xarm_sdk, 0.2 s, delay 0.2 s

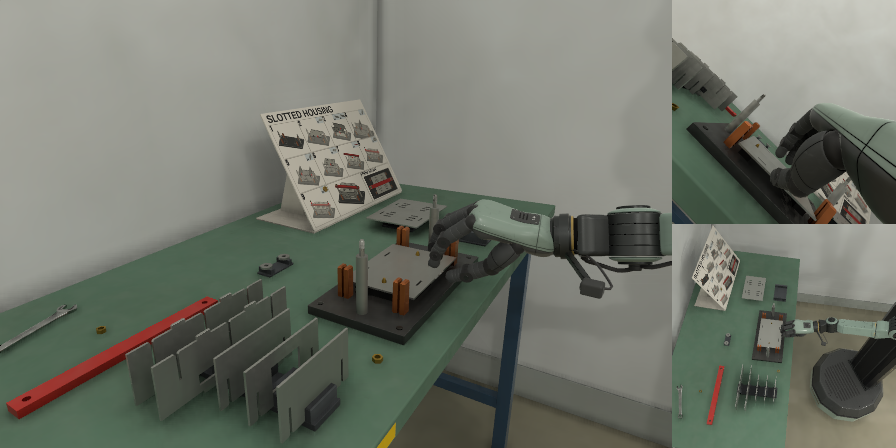R 519 -226 69, 62 -31 -72, 72 -14 68, 18, tips 19 37 149, 27 74 150, 5 74 150, -17 75 146. Base. Camera 623 490 390, 10 -94 -33, -100 -10 -2
arm.set_servo_cartesian([519.3, -225.8, 69.0, 136.3, 7.9, 71.4])
arm.set_gripper_position(132)
arm.move_thumb(19.4, 37.4, 148.8)
arm.move_index(27.0, 74.3, 149.8)
arm.move_middle(5.1, 74.4, 149.7)
arm.move_ring(-16.5, 75.3, 145.7)
base.move(0.0, 0.0, 0.0)

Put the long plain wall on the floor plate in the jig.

arm.set_servo_cartesian([531.0, -215.7, 82.1, 140.9, 8.1, 75.3])
arm.move_thumb(19.6, 37.3, 148.8)
arm.move_index(27.0, 74.4, 149.8)
arm.move_middle(5.1, 74.5, 149.7)
arm.move_ring(-16.5, 75.4, 145.6)
